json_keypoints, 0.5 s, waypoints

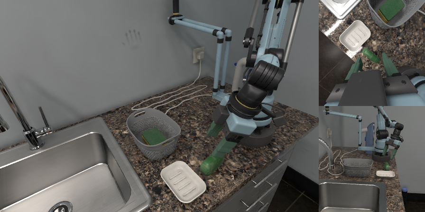R 237 46 118, 19 -30 -94, -55 -82 15, 60. Camera 534 279 461, -42 -74 -52, -85 53 -7
{"arm": {"points": [214.4, 81.5, 230.1, 258.8, 78.5, 111.8, 214.7, 12.9, 123.9]}}

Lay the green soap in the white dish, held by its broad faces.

{"arm": {"points": [230.9, 46.7, 224.8, 234.3, 83.0, 103.7, 235.7, 3.0, 106.2]}}
